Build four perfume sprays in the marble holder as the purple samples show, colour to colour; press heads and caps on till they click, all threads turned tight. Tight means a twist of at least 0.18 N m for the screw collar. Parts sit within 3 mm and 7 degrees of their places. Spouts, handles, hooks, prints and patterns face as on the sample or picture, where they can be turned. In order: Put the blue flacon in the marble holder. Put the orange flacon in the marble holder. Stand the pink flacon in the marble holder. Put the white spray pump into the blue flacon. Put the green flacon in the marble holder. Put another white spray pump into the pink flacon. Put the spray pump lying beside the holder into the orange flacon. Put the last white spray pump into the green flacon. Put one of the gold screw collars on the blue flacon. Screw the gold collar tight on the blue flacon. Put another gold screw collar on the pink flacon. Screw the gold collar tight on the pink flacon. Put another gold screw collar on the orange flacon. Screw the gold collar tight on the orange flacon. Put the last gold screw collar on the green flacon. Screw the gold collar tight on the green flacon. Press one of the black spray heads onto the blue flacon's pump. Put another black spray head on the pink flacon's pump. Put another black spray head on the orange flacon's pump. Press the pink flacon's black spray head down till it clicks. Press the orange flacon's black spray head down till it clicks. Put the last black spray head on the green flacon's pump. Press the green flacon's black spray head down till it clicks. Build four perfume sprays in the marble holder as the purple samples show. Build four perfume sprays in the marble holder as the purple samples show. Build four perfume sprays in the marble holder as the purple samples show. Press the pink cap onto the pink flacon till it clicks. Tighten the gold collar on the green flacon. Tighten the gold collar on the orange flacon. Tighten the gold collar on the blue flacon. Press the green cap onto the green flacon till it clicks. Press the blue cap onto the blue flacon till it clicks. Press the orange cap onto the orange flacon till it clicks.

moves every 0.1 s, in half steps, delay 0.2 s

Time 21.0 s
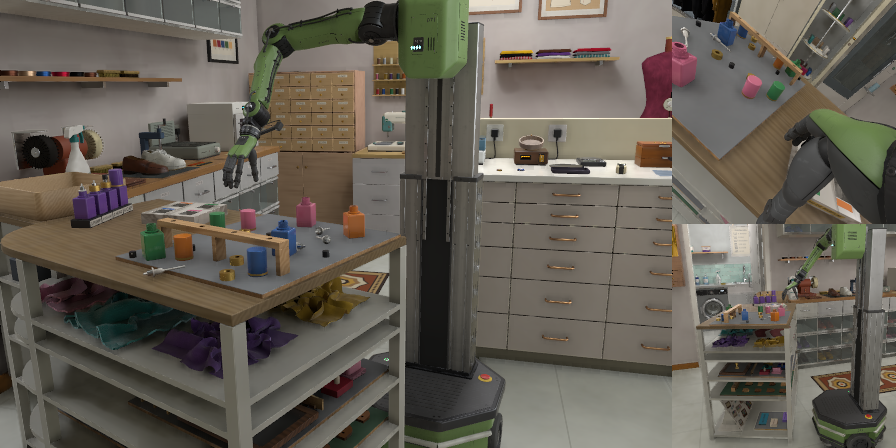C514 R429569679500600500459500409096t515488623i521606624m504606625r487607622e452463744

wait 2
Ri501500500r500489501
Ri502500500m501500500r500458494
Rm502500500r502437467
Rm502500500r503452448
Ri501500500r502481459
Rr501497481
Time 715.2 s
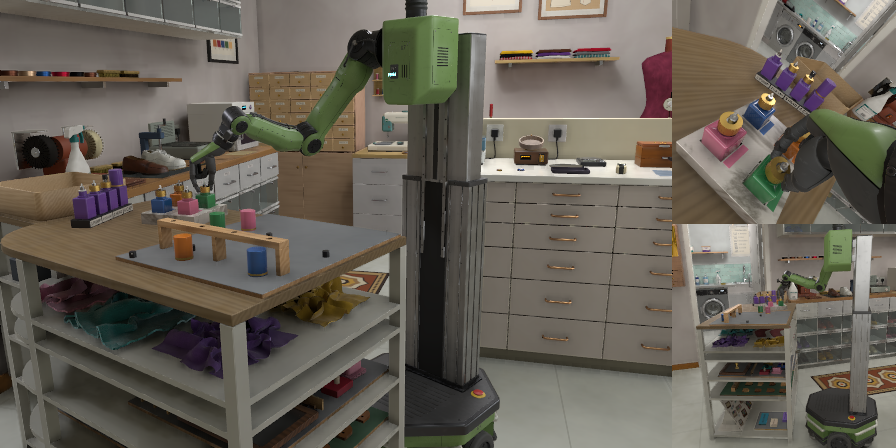C514 R399571673500600499401500511004t502534625i529561626m507545570r490542562e474541723

Rt512508497i493489495
Rt513509497i493489495
Rt513510497i493489496
Rt511509497
Ri498492497
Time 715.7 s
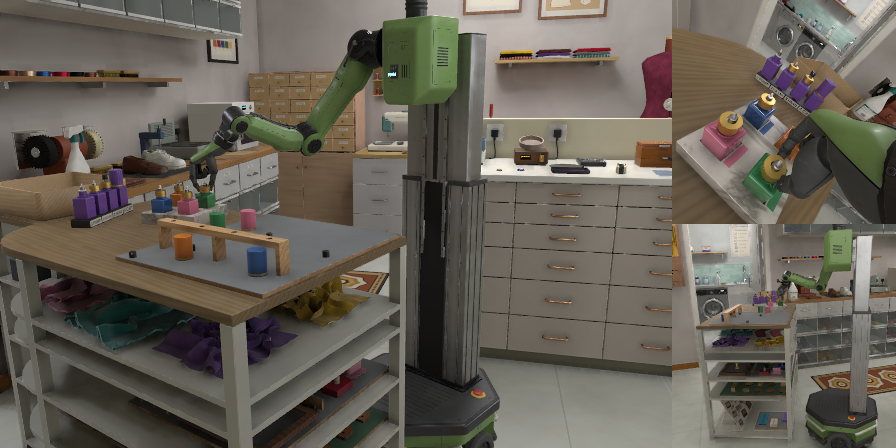C514 R399571673500600499401500511005t509533624i520561625m507545570r490542562e474541723

Rt503492501i498508501
Rt502489501i498512502
Rt502489501i499512502
R498500499t497494501i504506501
Rt490500500i510500500
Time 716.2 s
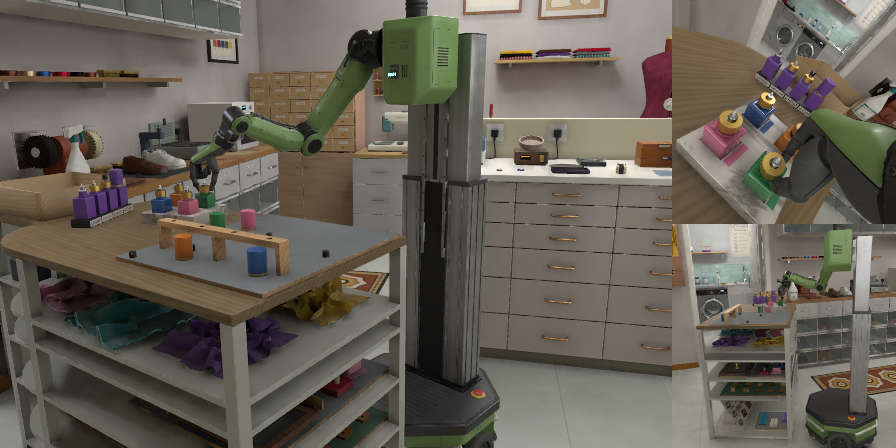C514 R400572673500600499401500511015t514526624i515567625m507545570r490542562e475541723

Rt485505500i514495500
Rt486508500i513492500
Rt494509500i506491499
Rt504511500i498489498
Rt510514499i492486497
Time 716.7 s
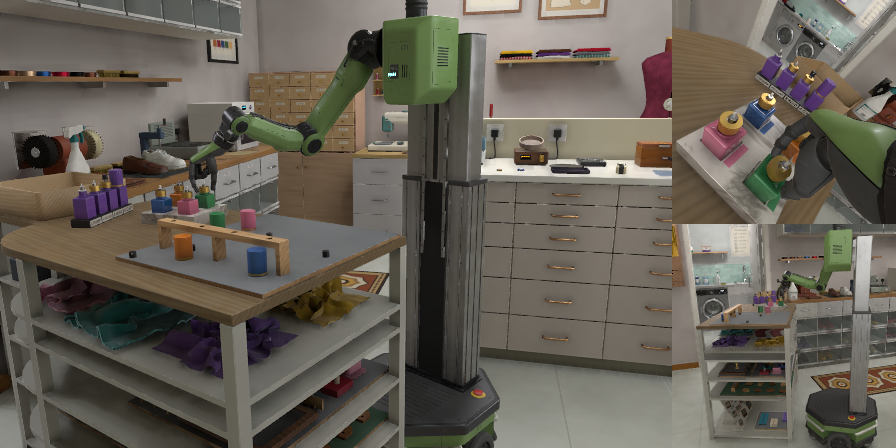C514 R399572673500600499401500511012t498528625i532564626m507545570r490542562e474541723

Rt512509500
R502500501500500500500t511507499i493489496
R502500501t511507499
Rt511508498i493489495
Rt512508498i493489495
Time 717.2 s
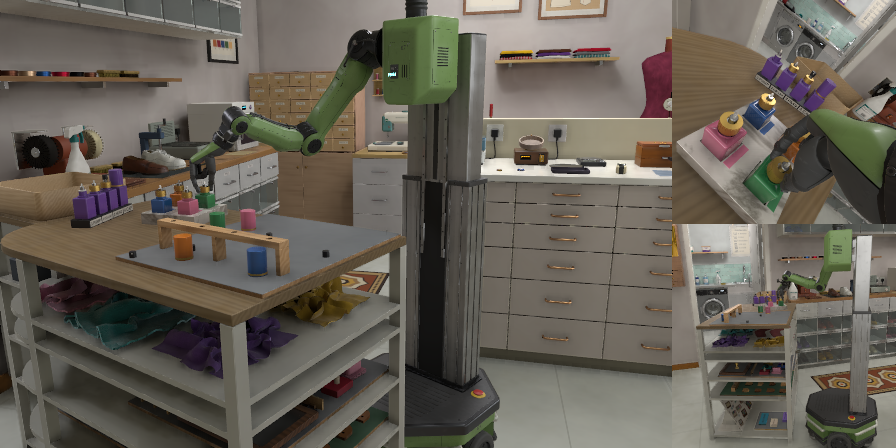C514 R399572673500600498401500511005t502533625i529561626m507545570r490542562e474541723

Rt512509497i492489495
Rt513510497
Rt512511497i495489496
Ri496489496
Rt505510497i498489497
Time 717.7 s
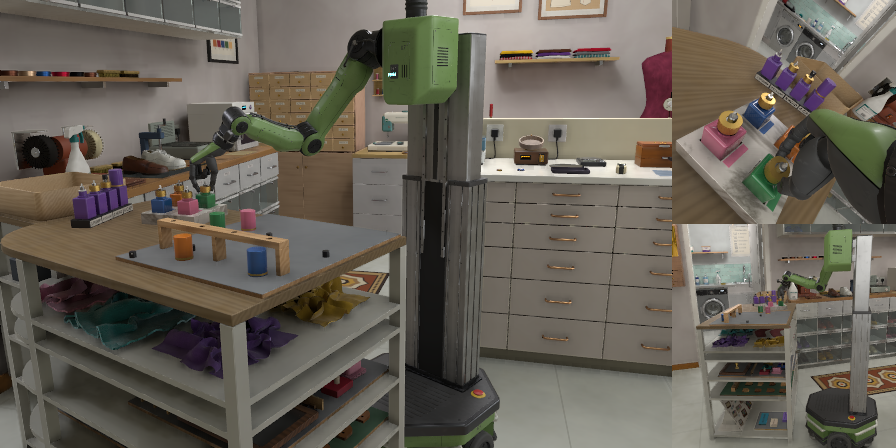C514 R399572673500600499401500511008t507531624i522562625m507545570r490542562e475541723

Rt501503499i500496499
Rt499493501i501506501
Rt498489501i501510501
Rt499490501i500509501
Rt501494500i498505500
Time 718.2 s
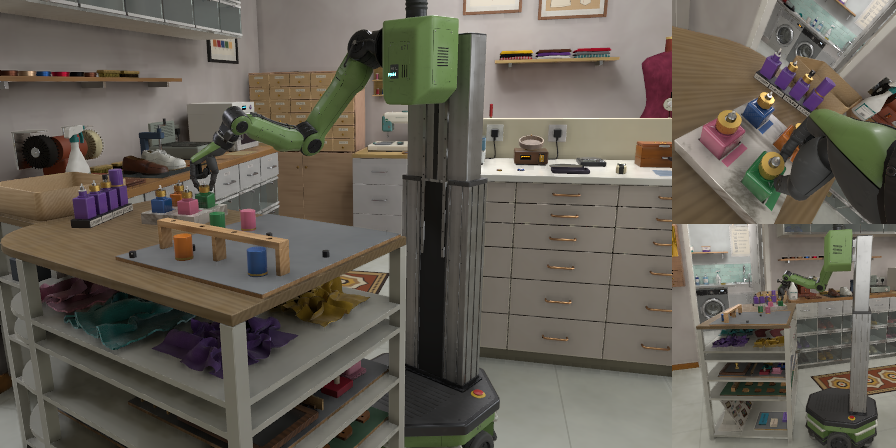C514 R399572673500600499401500511009t512530624i519563625m507545570r490542562e474541723

Rt503498500i496502500
Rt504499500
Rt499500500i501500500
Rt500501500i501500500m500499503r500499502
Rt501501500i499500500m499499504r500499504
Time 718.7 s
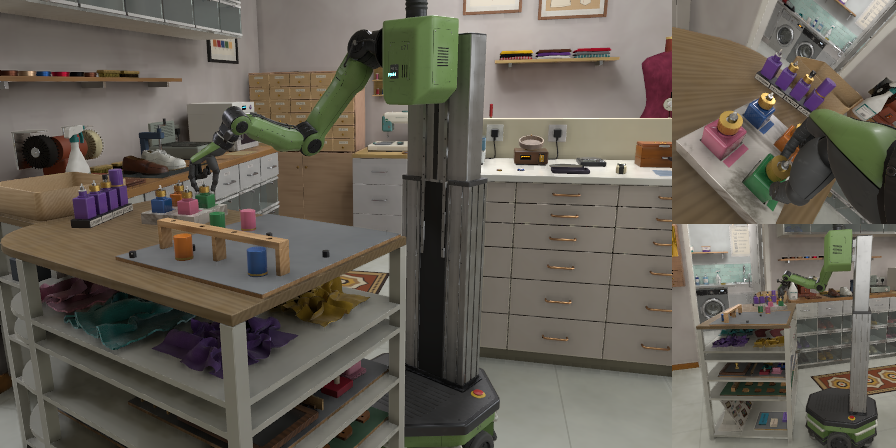C514 R399572673500600499401500511021t514522624i516571626m507545570r490542562e474541723

Rt502499500i498502500m499499504
R500490500t502492500i499509500
R502474501500504500500t501492500
R502462501500506500500
R502460501
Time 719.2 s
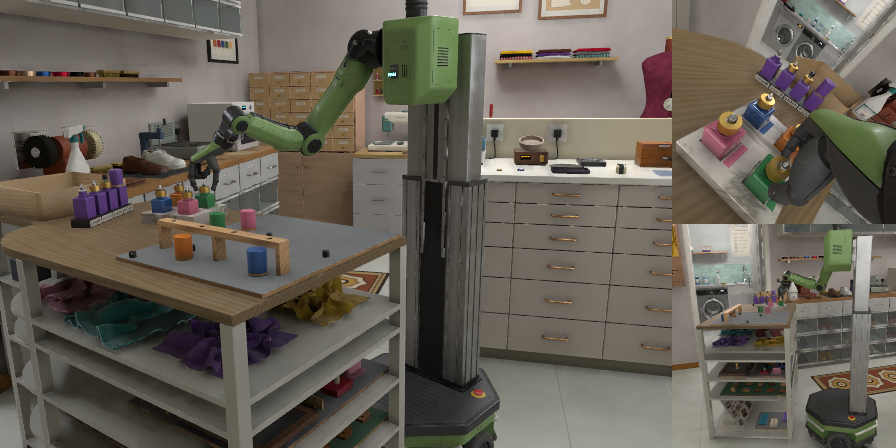C514 R399570673500600499401500512027t515518624i515576626m506544574r490541566e474541723

R502470501500504500500t500499500
R500484500500502500500
hold
hold
hold
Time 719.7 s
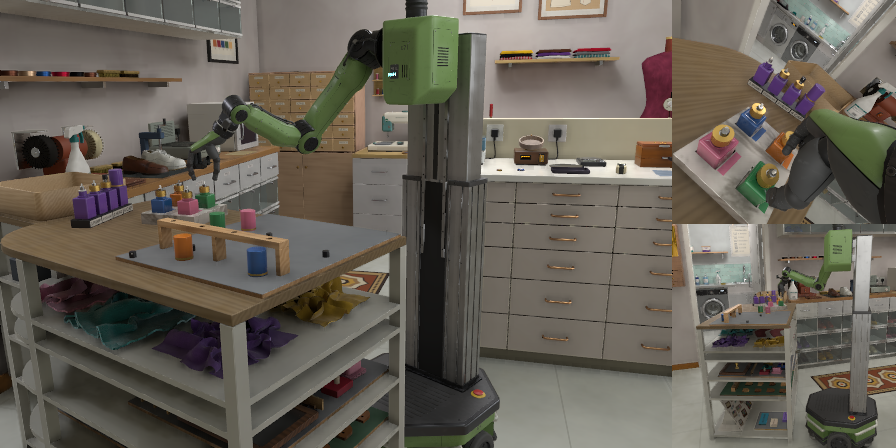C514 R400563673499600499401500515032t515514624i515579626m506544574r490541566e472540722

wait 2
Rt500496501i500505501m500500506
Rt500488501i503514501m499506525
Rt500480500i505519500m499530544
Rt500479498i506519498m500553541
Ri506512498m501548522
Rm502531504
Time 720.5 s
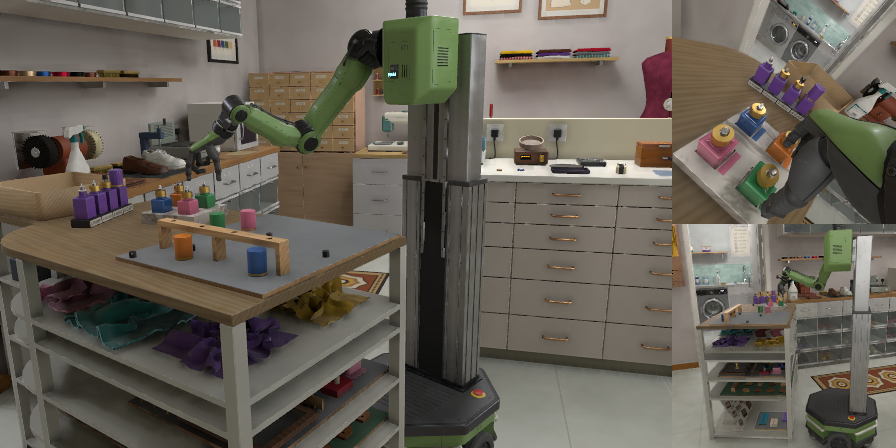C514 R400563673500600499401500515067t515498625i519597626m504561614r490541566e472540722

Rt500498499m501515499
hold
Rm500503500
hold
Rt500506501i500498500m500496500
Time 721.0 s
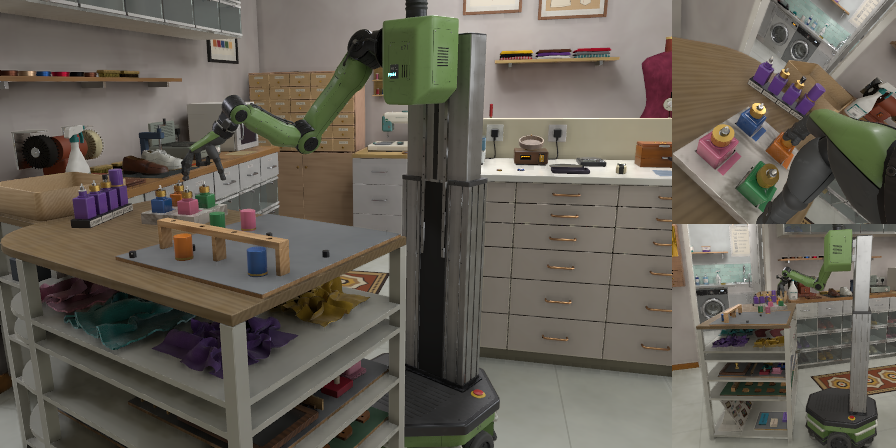C514 R400563673500600499401500515096t515488623i524604625m506606625r490541566e472540722

R501502498503496500500t500516501i500489500m500488500
R501506498503494500500t500517501i500490500m500487500
R501508496506492499500t500514500i500492499m500487500
R501508496506490499500t500514500i500490499m500487500
R501506496504490501500t500514500i500488500m500488500
R502508497504490501500t500512500i500488500m500488500
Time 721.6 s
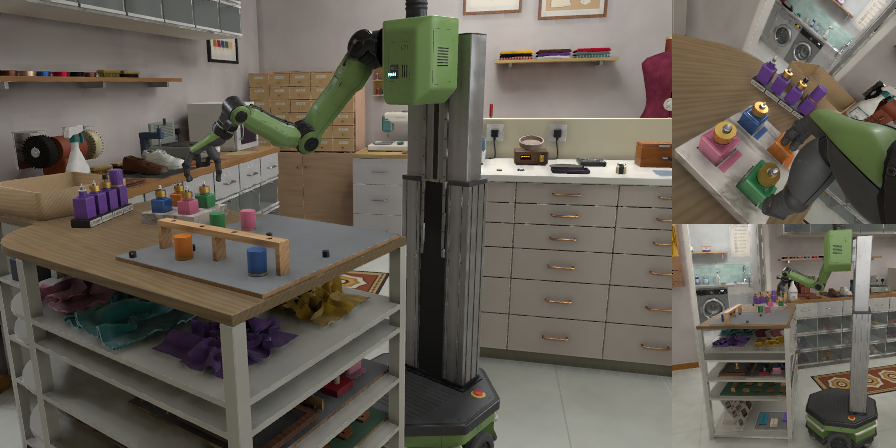C514 R400565673500600501401500512071t515506624i524592625m506592625r490541566e472540722

R501508498504490501500t500503500i500488500m500488500
R501508498506490499500t500502500i500495500m500495500
R500508497506492499500t500502500i500495500m500496500
R501508496504492501500
R501508498504490501500
